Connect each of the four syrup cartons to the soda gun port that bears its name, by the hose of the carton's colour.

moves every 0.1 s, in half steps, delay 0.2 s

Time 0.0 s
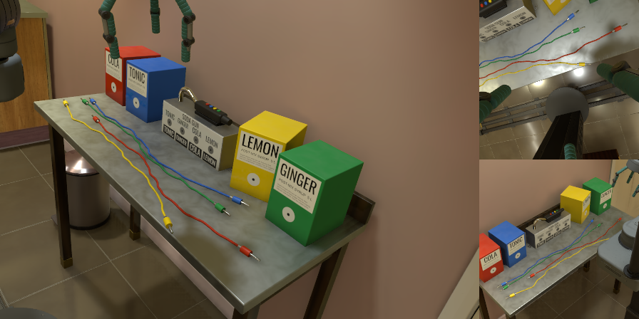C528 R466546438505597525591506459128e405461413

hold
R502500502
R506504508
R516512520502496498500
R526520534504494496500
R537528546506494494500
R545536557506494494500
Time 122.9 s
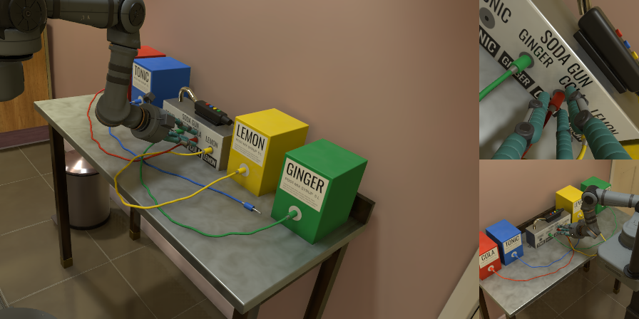C528 R481633526562548562534412534028e439539486

R472476478494502506500
R466462478492512510500
R464454482490524512500
R462454490490532512500
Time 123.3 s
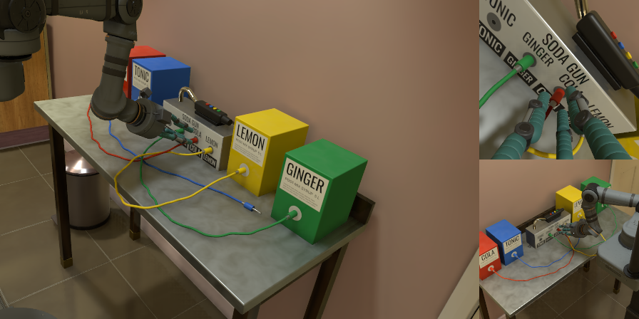C528 R477630522562552559538415536028e437534486

R464460494490536510500
R464460498492538510500
R464462502494538510500
R458466504496538508500
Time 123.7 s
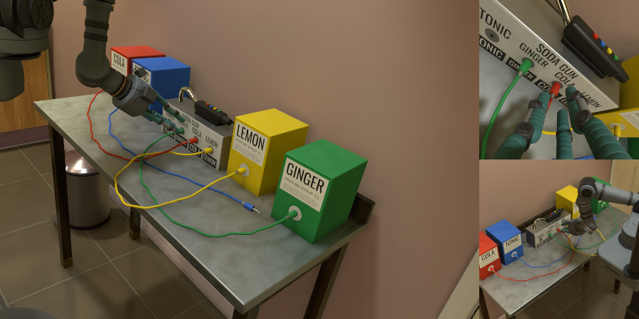C528 R470620520568561540553421531028e422518494

R456470509496538508500
R452478511496538508500
R448486513498538508500
R446492515498538506500
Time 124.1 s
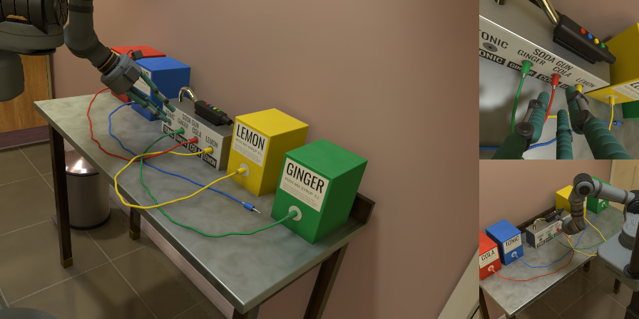C528 R461612521572567519565426517028e410505501

R444496517498538506500
R442500517500538504500
R444504515500538504500
R446508513500538504500
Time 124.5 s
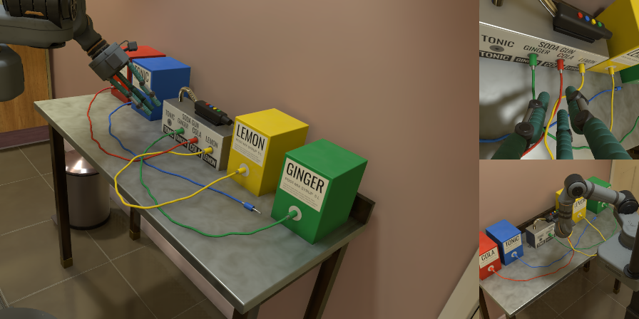C528 R449610524571571498571429498028e401501511

R448514511500538502500
R448522509500538500500
R450530507500538500500
R458536504500538500500
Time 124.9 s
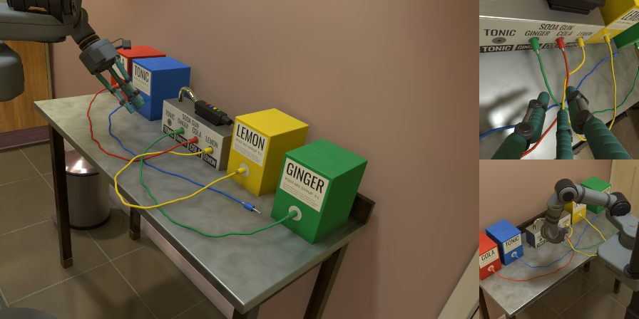C528 R437613527566572479568430478028e394503522

R464544502500538500500e493548550
R470552498498536498500e491554560
R476556496498534496500e495562554
R488552494496522494500e496562538
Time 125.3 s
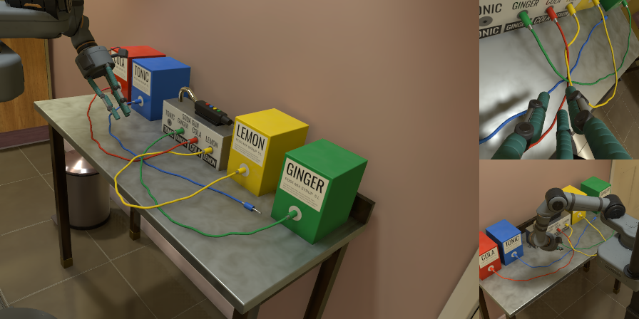C528 R429621528558571460559430460028e391513533

R502544488496510494503e496550526
R504528490e496528514
R502510496e498506506
Re500494500
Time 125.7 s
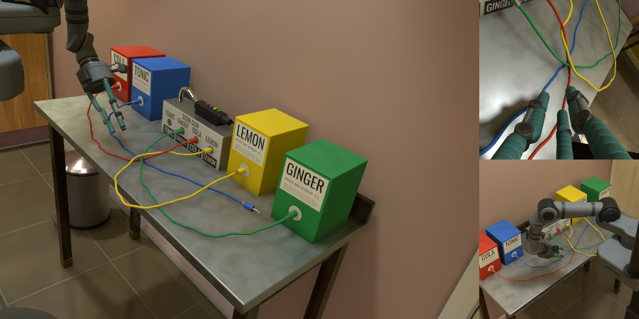C528 R427632526554567449549426454031e389527543

hold
R500500500500500500500
hold
hold
